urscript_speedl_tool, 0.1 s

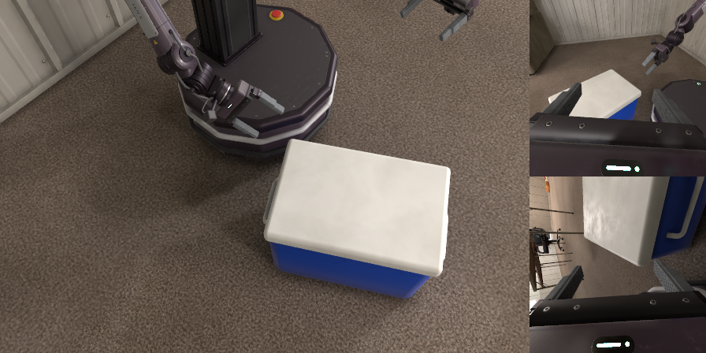R -42 1083 784, 79 55 -26, -58 81 -4, 110. L 339 876 907, -73 30 -61, -60 13 79, 110. Camera 1478, -4 87 50, 100 4 0

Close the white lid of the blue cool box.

halt
